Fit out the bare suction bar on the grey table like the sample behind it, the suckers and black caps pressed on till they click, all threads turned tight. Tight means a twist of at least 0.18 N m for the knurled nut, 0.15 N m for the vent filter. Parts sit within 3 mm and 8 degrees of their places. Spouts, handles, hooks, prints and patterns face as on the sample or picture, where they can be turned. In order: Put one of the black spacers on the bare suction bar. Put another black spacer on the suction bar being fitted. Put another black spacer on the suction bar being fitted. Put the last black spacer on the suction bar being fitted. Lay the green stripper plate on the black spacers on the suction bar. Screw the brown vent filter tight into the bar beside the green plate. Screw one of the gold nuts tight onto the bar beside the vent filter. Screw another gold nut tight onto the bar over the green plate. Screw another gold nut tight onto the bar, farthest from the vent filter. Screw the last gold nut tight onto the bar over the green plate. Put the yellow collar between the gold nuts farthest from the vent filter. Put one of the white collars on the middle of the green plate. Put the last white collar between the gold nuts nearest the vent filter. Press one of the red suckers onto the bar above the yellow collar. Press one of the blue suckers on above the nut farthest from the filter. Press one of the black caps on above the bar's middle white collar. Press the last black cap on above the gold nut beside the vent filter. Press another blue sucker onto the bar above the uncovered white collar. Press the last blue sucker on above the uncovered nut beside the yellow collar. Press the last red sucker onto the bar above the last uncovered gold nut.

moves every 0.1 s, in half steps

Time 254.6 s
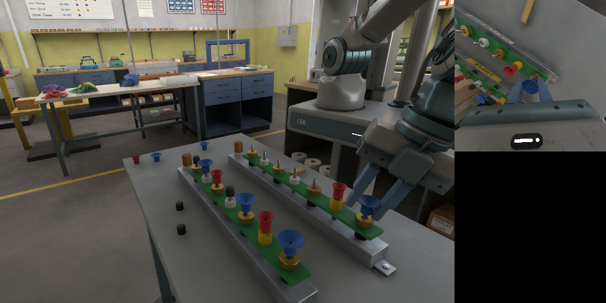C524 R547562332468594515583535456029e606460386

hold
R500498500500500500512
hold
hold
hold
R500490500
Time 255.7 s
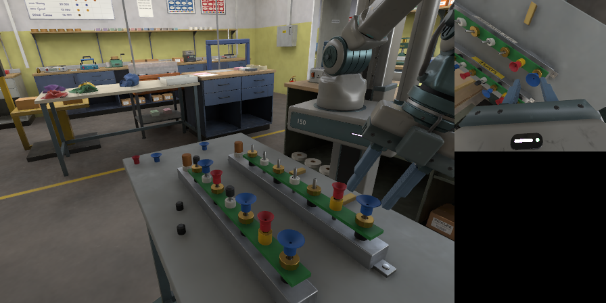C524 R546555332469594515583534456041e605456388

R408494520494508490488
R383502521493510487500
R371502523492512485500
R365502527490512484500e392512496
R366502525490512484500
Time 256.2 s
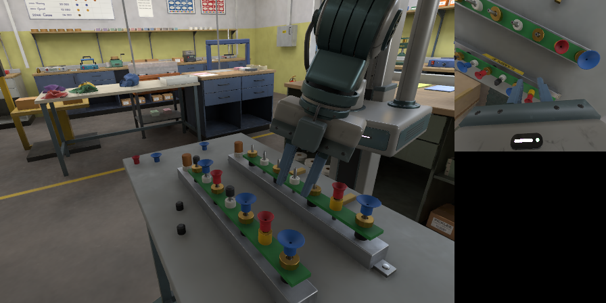C524 R517554338481598511582522446029e582456388

R366502525490512484500
R363516526490514484500
R363538526488514485500
R374562523489512486500
R389578519490510488500
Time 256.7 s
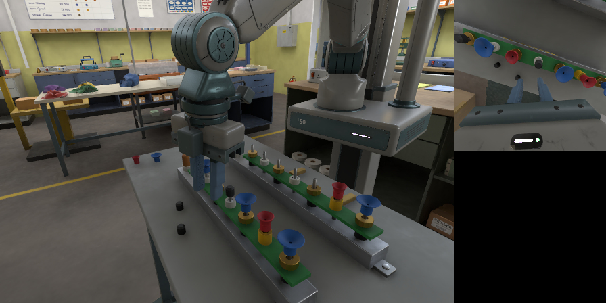C524 R483561345496600504577505436029e551468390

R420574515491508491500
R457552509
R486526502
hold
hold
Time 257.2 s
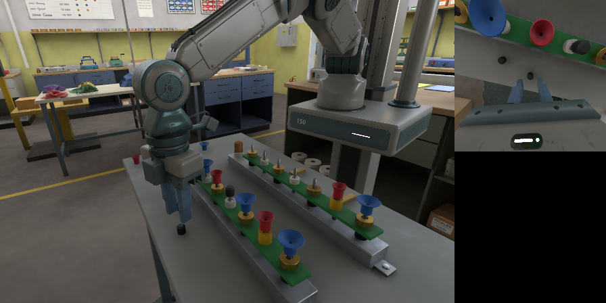C524 R472572347500600500575500434029e540479391

hold
hold
R500500500
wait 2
R500508500
R500518500
R500530500
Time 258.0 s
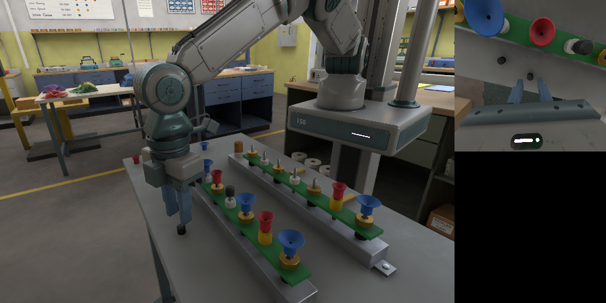C524 R472574347500600500575500434029e539479390

R502534501
R502532501500502500500
R500526500
R500516500e501512494
R500508500e503508495
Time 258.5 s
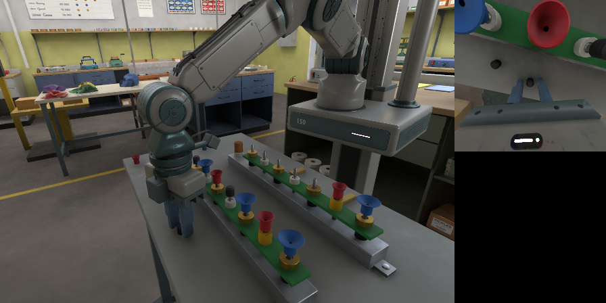C524 R472581347500600500574500433029e539483389

R502502501
hold
hold
R500500500500500500481
hold
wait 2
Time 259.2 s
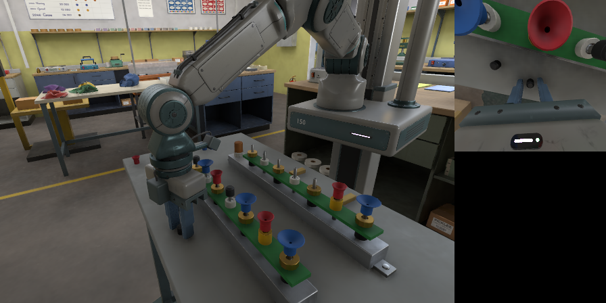C524 R472582347500600500574500433024e539484389

hold
hold
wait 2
R500482500
R502460501
R517424506
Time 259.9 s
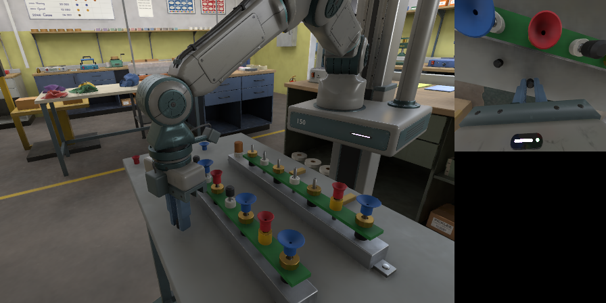C524 R473576347500600500574500433015e540481390

R540400514
R578388524
R610398536
R630432545e604386533
R638468546
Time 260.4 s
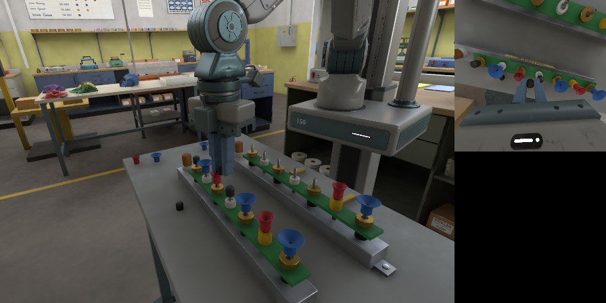C524 R493554354499600499574500433015e558454396

R640494547
R636498546
R624500544
R603500535
R567506523
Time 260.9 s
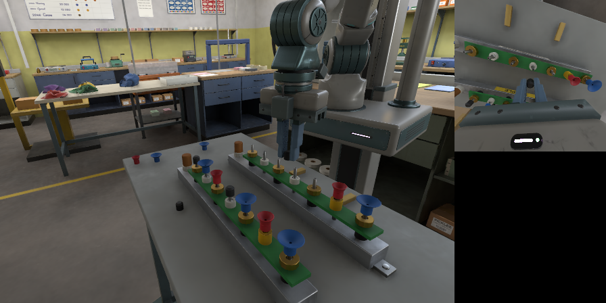C524 R527554365500600499574500433015e577438407

R533508510500502500500
hold
hold
hold
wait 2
R501506503
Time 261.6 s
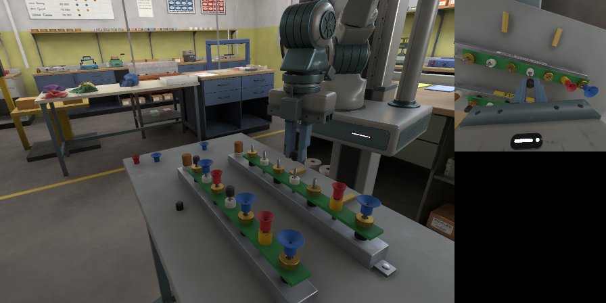C524 R529555365500600499573500432015e579437408

R502514505501500498500
R504520506
R503520504
R501520503
R500518500500500500490
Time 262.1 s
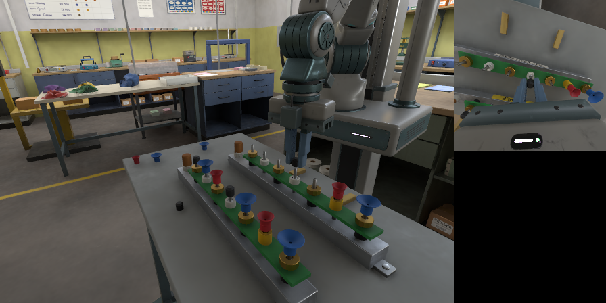C524 R530559366500600500573500432015e578438406

R500516500e501510489
R500514500e503508490
R500516500
R498516499
R500516500
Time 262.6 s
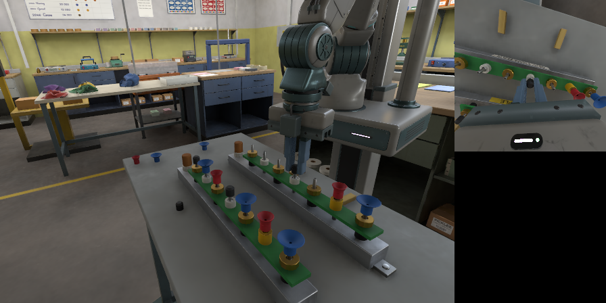C524 R530563366500600500573500432015e577440404

R499520502
R499524502
R499528502
hold
hold
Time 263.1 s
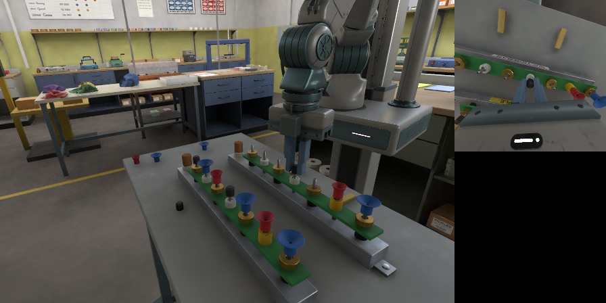C524 R530563366500600499573499432015e577440404

R499518502
R499508502
R499502502
R499498502
hold
hold
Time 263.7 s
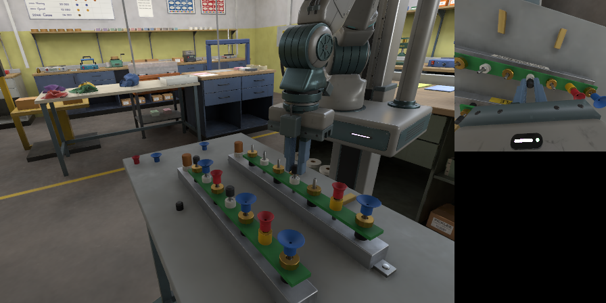C524 R530563366500600500573499432015e577440404

R499498502500500500510
hold
hold
hold
R501492498
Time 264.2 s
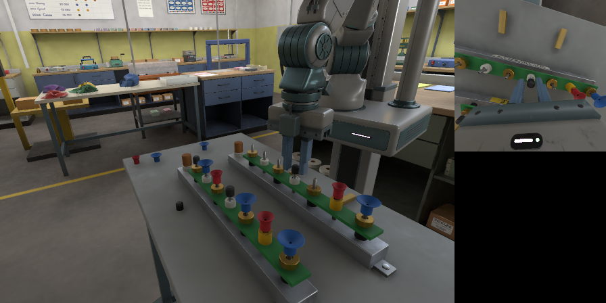C524 R530562366500600500573499432025e577440404

R500478500
R491468500
R476470499500502500500
R446480499500504500505
R413492498500508500500
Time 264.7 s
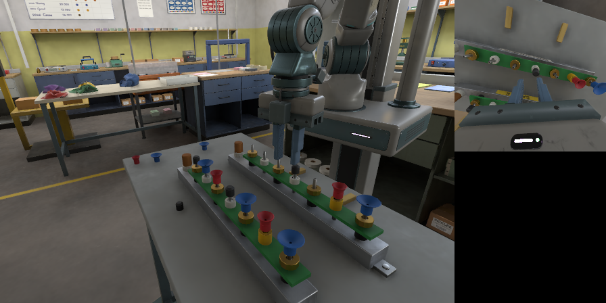C524 R523556366500600500572499431030e576439406

R387500500500508500500
R372502499500510500500
R369502497500510500500e429550472
R369502497500510500500
R370502498500510500500
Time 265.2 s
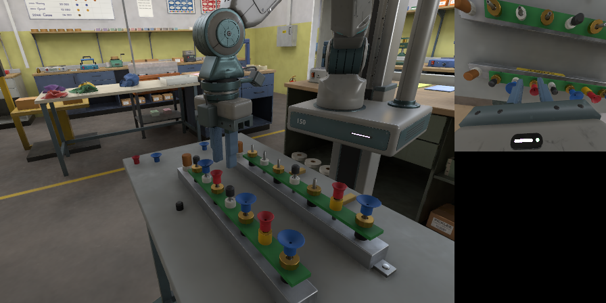C524 R494556366501600500567499426030e559450400

R372502499499510502500
R388514499499508502500
R418534498499506502500
R449554498
R478568500
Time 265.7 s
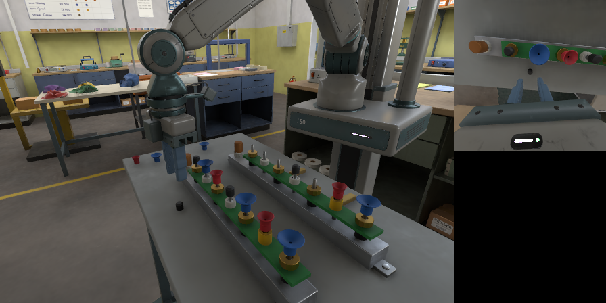C524 R469562366500600500562500421030e541465398

R493564501
R500544500500500500500
R500520500
hold
R502502501
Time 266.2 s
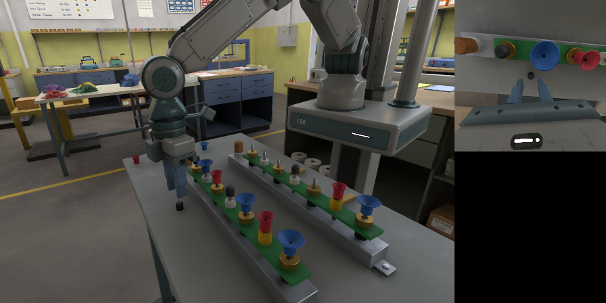C524 R468572366500600500562500421030e539470396

hold
hold
hold
R500508500
R500518500
R500532500
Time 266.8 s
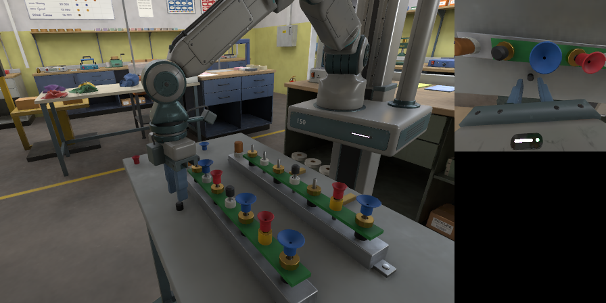C524 R468574366500600500562500422030e538471396

R500536500e497522489
R502536501
R501528498
R502518501
R500508500
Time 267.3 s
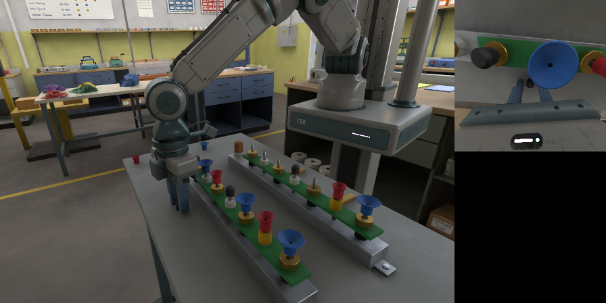C524 R469581366500600500562500422030e537476394

hold
R500500500500500500481
hold
hold
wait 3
R500488500
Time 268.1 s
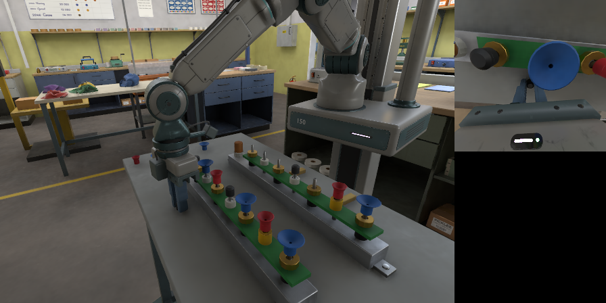C524 R469582366500600500562500422015e537476394

R500470500
R500436500
R504410505
R519396516
R538400531
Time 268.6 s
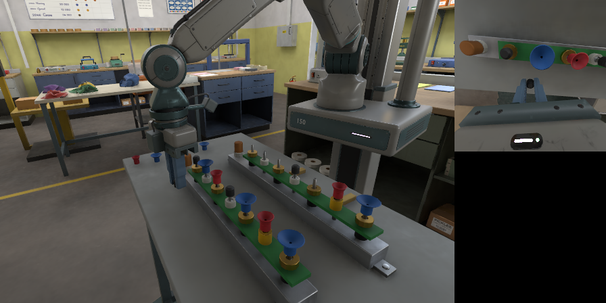C524 R470565367500600500562500421015e541465398

R566424552e565410531
R585452571
R597478582
R600492585
R601500584
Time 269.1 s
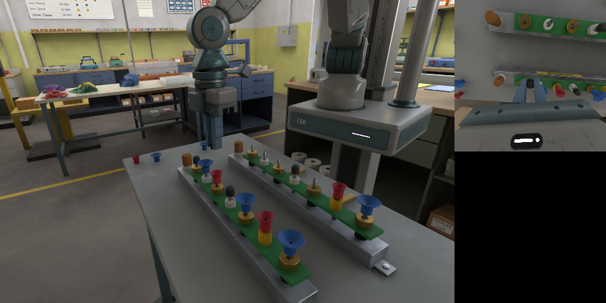C524 R491554384500600499562499421015e558443409

R598500580502502501500
R585500571
R567500557
R541504534
R519506516e510496503
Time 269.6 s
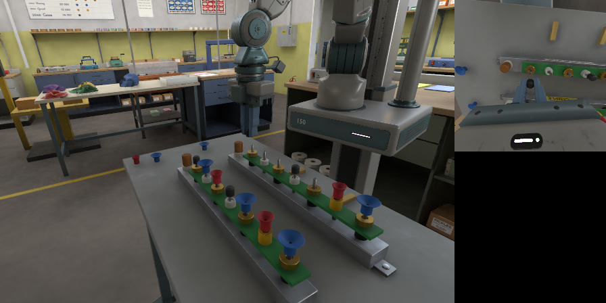C524 R510554400499600499561500421015e568432420

R506506505501500498500
hold
hold
hold
hold
R502506501
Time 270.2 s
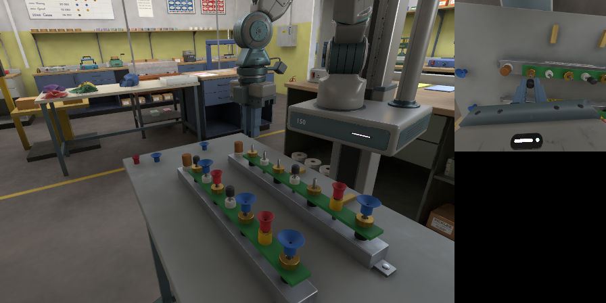C524 R511555400500600500561500421015e568432419

R504514502
R504520502
R504520502
R502520501
R501518503500500500490
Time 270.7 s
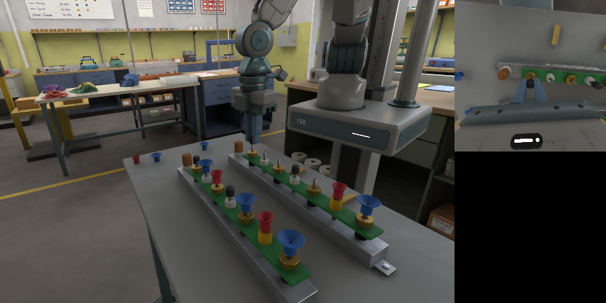C524 R512559401500600500561500421015e566434418

R500516500
R500514500
R500516500
R500518500
R500518500
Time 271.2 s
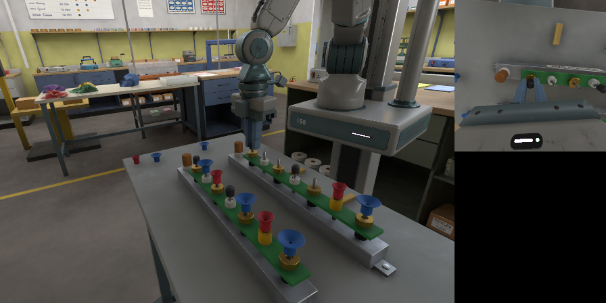C524 R512563401500600500561500421015e564435416

R502520501
R500524500
R502526501
R502528501
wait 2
R502518501
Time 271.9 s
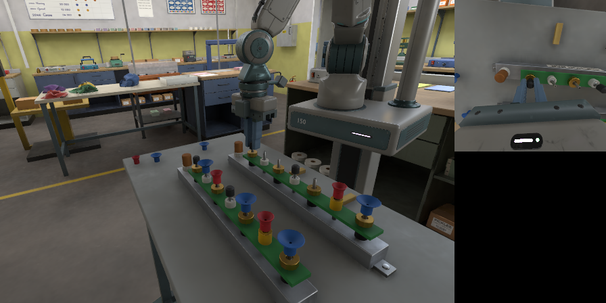C524 R512563401499600499561500421015e564435416

R502508501
R502502501
R502498501
hold
hold
R500496500500500500510
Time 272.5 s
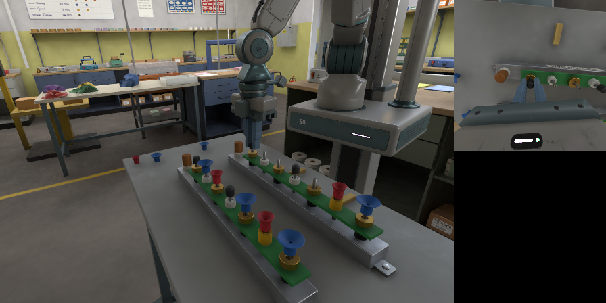C524 R512563401500600500561500421015e564435416

hold
hold
hold
R500498500
R499484502
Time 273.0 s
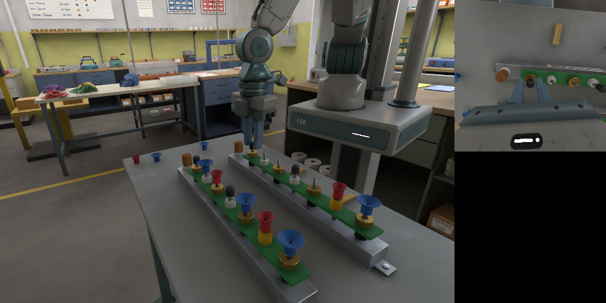C524 R512562401500600500561500421025e565435416

R498472504
R493474510500504500500
R483486525500508500521
R456494554500518500500
R433498587500526500500e459508515
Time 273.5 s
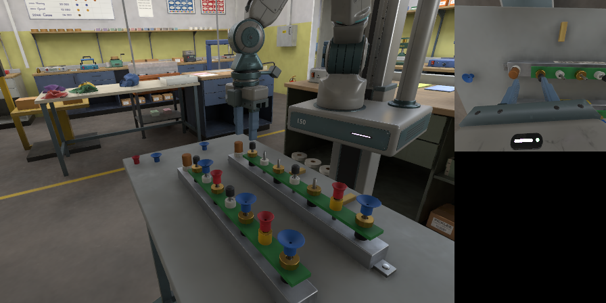C524 R506557408500600500554500416046e564433420

R417500608500534500500e444514516
R412504614500536500500e434518518
R410510618500538500500e425526520
R411522616500536500500e417536518
R419546605500532500500
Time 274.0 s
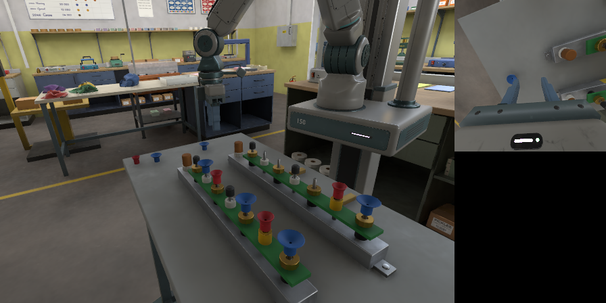C524 R484560437500600499525499403046e547438425

R432566589500528500500
R457562557500518500500
R481540528502508501500
R496516507
hold
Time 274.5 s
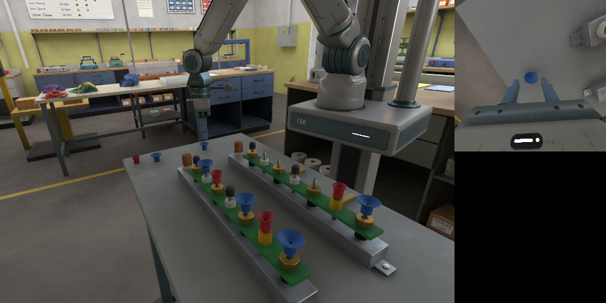C524 R476571448500600500515500401046e532448427

hold
hold
hold
R498510499
R498520499
R499532497
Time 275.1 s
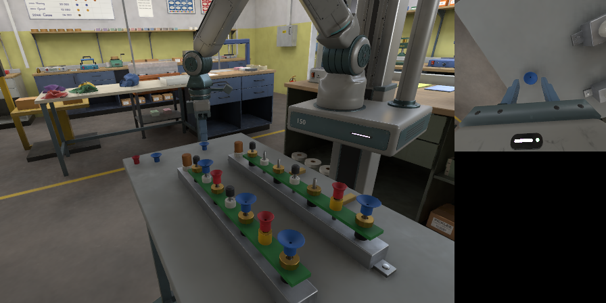C524 R476573447500600500515500401046e531449427

R498538499
R500536500
R500528500
R501518498
hold
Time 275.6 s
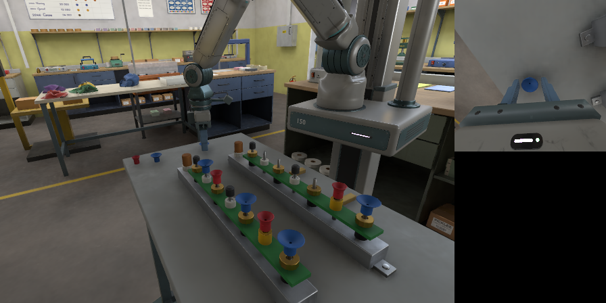C524 R476580447500600500515500401046e527453427

hold
hold
R500500500500502500484
hold
hold
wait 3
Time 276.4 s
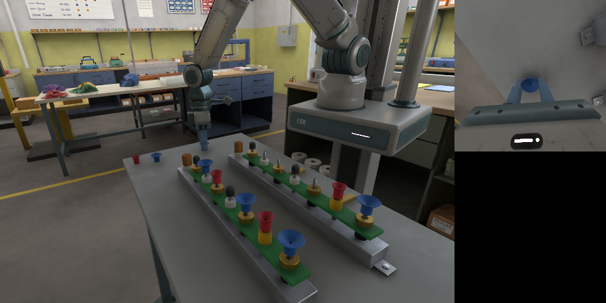C524 R476581447500600500514500401032e527453427

R504488497
R507470490
R523438469
R541412442500498500500e584442473
R558398418e609432471
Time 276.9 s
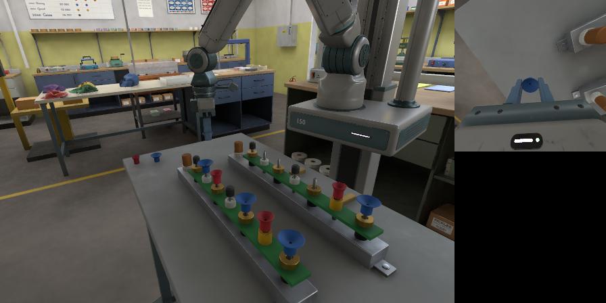C524 R480570441500600500514500401032e537446424

R568400402500498500500e620436476
R574424396e611450481
R576452395500498500500e592466482
R576478393e576480479
R576492393498498499500e565490475
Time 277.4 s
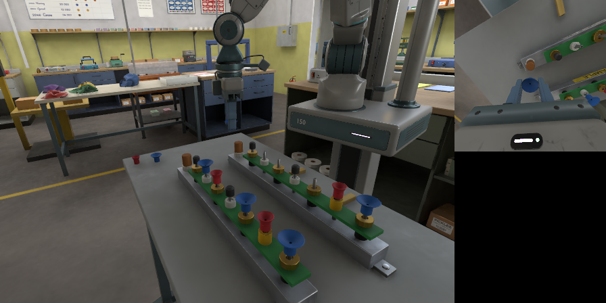C524 R500553412500600500516500401032e563434419

R575500394
R573500398500498500500
R564500411500498500500
R550500429
R529504457
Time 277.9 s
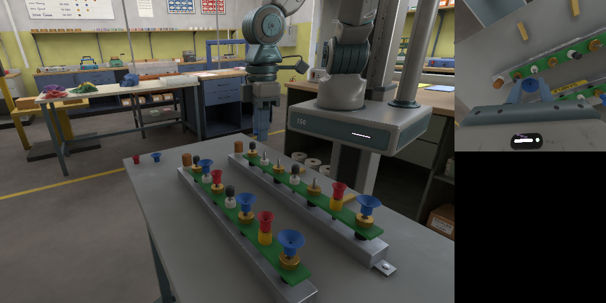C524 R516553390500600500517500401032e576434413

R513508480
hold
hold
hold
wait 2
R502502501
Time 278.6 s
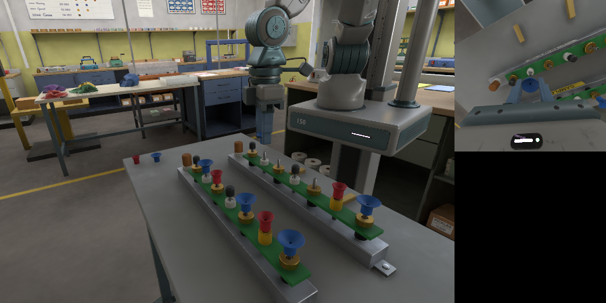C524 R517554389500600500517500401032e576435412

R502508501
R503512499
R502512501
R502512501
R502512501
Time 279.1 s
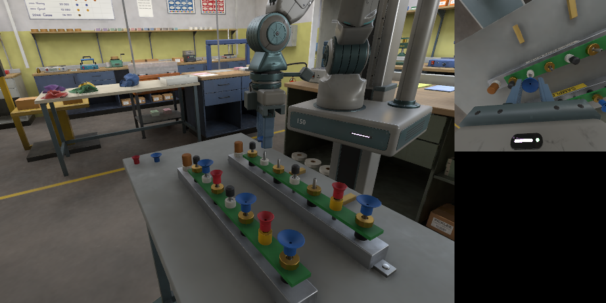C524 R517557389500600500517500401032e576435411

R500512500
R500510500
R500512500500500500490
R500512500
R500512500
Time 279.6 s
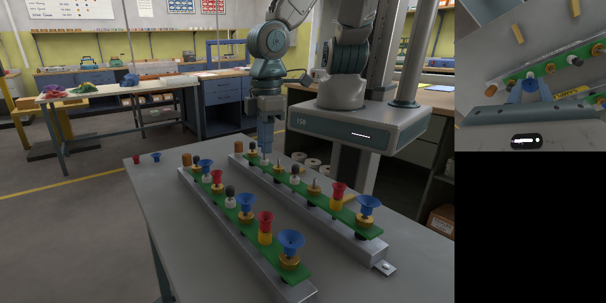C524 R517560389500600500517500401031e574437409

R500512500
R500512500
R500512500
R500512500
R500518500
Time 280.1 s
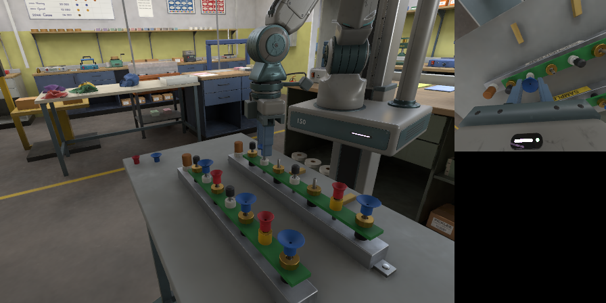C524 R517561389500600500517500401031e573438408

R500522500
R500528500
R500532500
R500536500
R499540502
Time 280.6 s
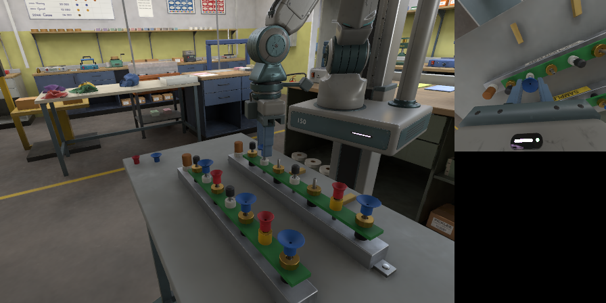C524 R518562389500600499517499401031e573438408

R496502498
R498502499
R496504498
R495504497497500501500
hold
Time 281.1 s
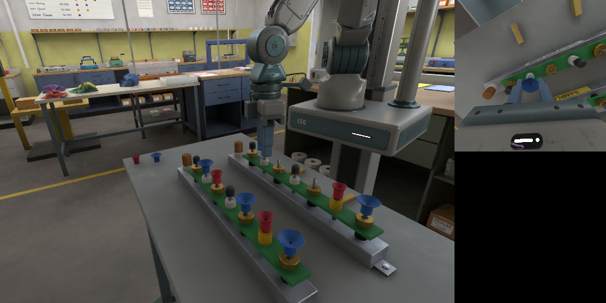C524 R517562389500600500517500401031e573438408

hold
R495502497
R495500497
R495496497
hold
hold
R500500500500500500500
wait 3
R500500500500500500511
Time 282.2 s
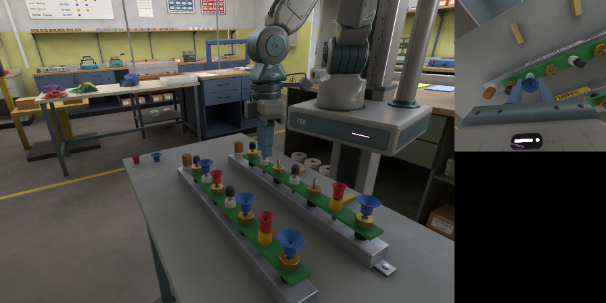C524 R518562389500600500517500401031e573438409

hold
hold
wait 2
R498486499
R495470497
R486468502
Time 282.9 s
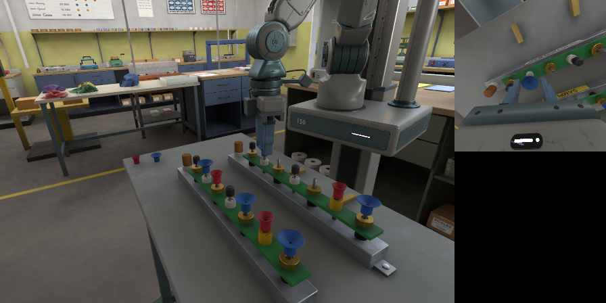C524 R517560389500600500517500401042e574436410

R474482511500500500504
R442496529
R411500546500498500500
R387500559
R376500562500496500500
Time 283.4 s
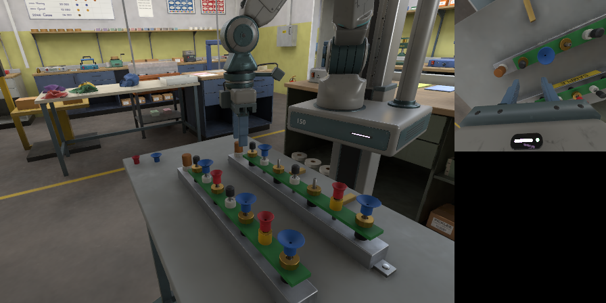C524 R500556397500600500518500402046e564438411

R373500563e414536505
R372502565500498500500e413542507
R372502565500498500500e413546511
R372502565499496502500e409548519
R372512565e407558524
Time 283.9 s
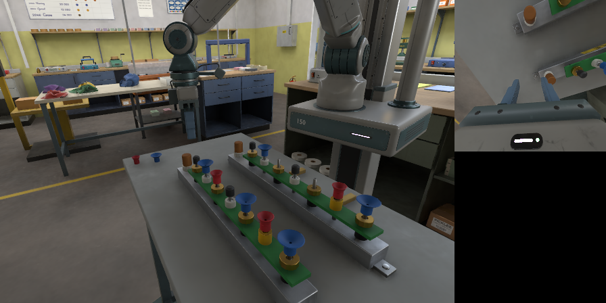C524 R468557413500600499521499402046e541449414

R375526564500498500500e402570528
R385550558500498500500e405582527
R400568550
R436566532
R468544515
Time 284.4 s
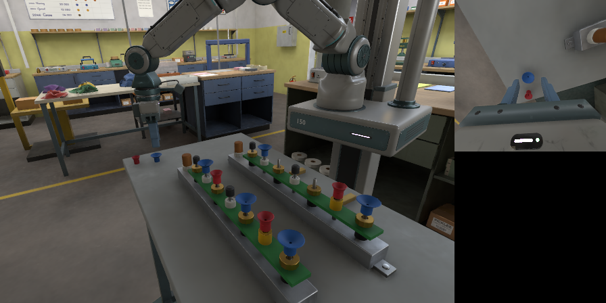C524 R443567427501600500522499403046e519469421

R490520502
hold
R500502500
hold
hold
